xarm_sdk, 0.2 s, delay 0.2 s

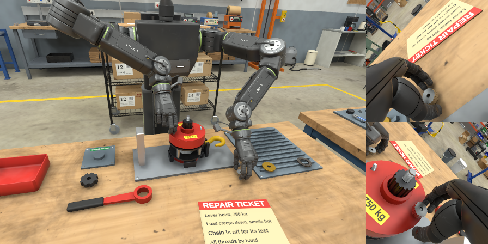R 456 -62 137, 0 0 -100, 100 10 0, 33, tips 13 16 105, 20 64 105, 5 60 105, -8 34 55, -18 33 50. L 586 157 15, 0 0 -100, -100 0 0, 34, tips 13 -16 105, 20 -63 106, 5 -62 105, -8 -34 55, -18 -33 50. Base. Camera 1068 -186 508, -84 23 -49, 24 97 4
right.set_servo_cartesian([455.7, -61.9, 137.4, -179.9, -0.1, 95.7])
right.set_gripper_position(353)
right.move_thumb(12.9, 16.2, 104.6)
right.move_index(19.6, 64.1, 105.4)
right.move_middle(5.3, 60.3, 104.6)
right.move_ring(-8.4, 33.9, 55.3)
right.move_little(-18.0, 33.1, 50.3)
left.set_servo_cartesian([586.3, 157.3, 14.8, -179.9, 0.1, -90.1])
left.set_gripper_position(356)
left.move_thumb(13.0, -16.0, 104.6)
left.move_index(19.5, -62.6, 105.8)
left.move_middle(5.2, -62.2, 105.2)
left.move_ring(-8.0, -33.9, 55.3)
left.move_little(-17.8, -32.8, 50.4)
base.move(0.0, 0.0, 0.0)

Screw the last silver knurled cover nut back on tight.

right.set_servo_cartesian([462.4, -51.7, 137.3, -179.8, -0.1, 106.1])
right.set_gripper_position(350)
right.move_thumb(12.7, 16.1, 104.5)
right.move_index(20.2, 62.1, 105.7)
right.move_middle(5.3, 62.4, 105.6)
right.move_ring(-8.5, 34.0, 55.2)
right.move_little(-17.4, 33.1, 49.6)
left.set_servo_cartesian([587.1, 159.5, 13.7, -180.0, 0.0, -90.1])
left.set_gripper_position(358)
left.move_thumb(13.1, -15.7, 104.6)
left.move_middle(5.1, -62.4, 105.3)
left.move_little(-17.7, -32.8, 50.5)
base.move(-0.1, -0.1, 0.0)
